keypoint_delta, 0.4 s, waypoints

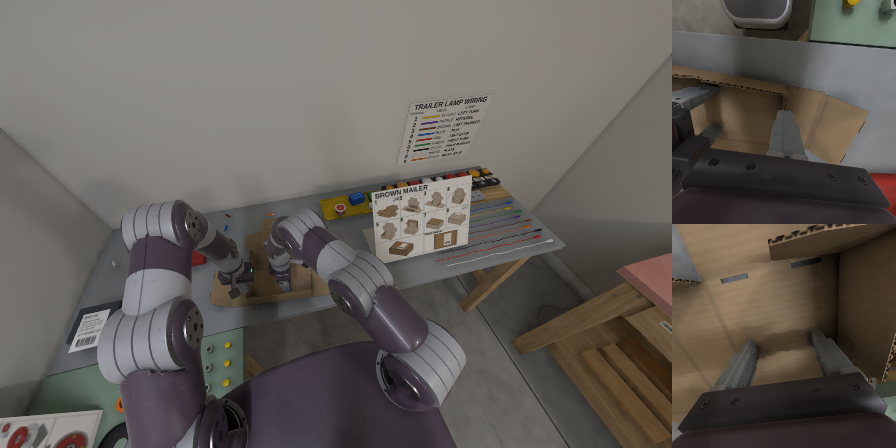R -187 834 437, 0 100 0, 14 0 -99, 76. L -313 766 375, 0 100 0, -99 0 -14, 0. Base. Camera 849, 0 76 66, 100 0 0

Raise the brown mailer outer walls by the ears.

R501496499500500496499501505 L497512516501500500501500500 B500500500
